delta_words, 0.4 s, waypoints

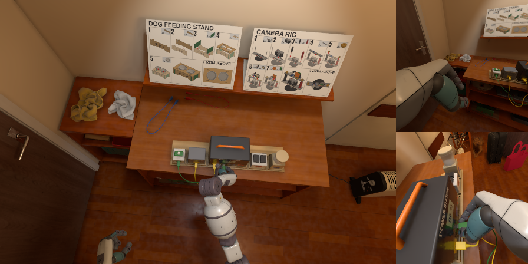R 154 1369 346, -10 72 68, 90 36 -24, 3, tips 15 41 152, 25 72 155, 9 56 79. L -297 1165 -17, 37 86 36, 50 14 -86, 14, tips 21 -34 153, 23 -82 155, 8 -54 93. Base. Camera 2181, 1 93 38, 100 -1 0

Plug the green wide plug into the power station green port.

R left 1 down 1 away 3 tipright 3 close 3t507513497i502486496m500499501 L right 0t499500499i500500500m500500499
